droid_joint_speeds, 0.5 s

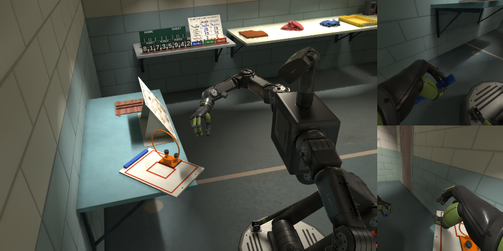R joints 78 76 -78 121 128 -32 -14, 409 -142 937, -5 62 -79, 69 59 41, 38, tips 15 21 124, 24 73 126, 6 73 125, -10 40 66, -21 39 59. L joints 1 75 -71 95 46 24 44, 239 306 538, -3 -57 -82, -99 16 -7, 16, tips 15 -30 124, 25 -60 127, 6 -61 124, -10 -43 56, -22 -42 51. Torso joints 290. Base. Camera 503 1108 1724, -2 -86 -51, -100 6 -6

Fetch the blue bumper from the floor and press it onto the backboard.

[0.31, -0.38, -0.35, -0.14, -0.42, 0.19, 0.98, 0.60, 0.000, 0.000, 0.000, 0.000, 0.000, 0.000, 0.000, 0.000, 0.000, 0.000, 0.000, 0.000, 0.000, 0.000, 0.000, 0.36, 0.09, -0.09, 0.18, -0.30, 0.25, 0.93, 0.99, 0.000, 0.000, 0.000, 0.000, 0.000, 0.000, 0.000, 0.000, 0.000, 0.000, 0.000, 0.000, 0.000, 0.000, 0.000, -0.002, 0.000, 0.000, 0.000]
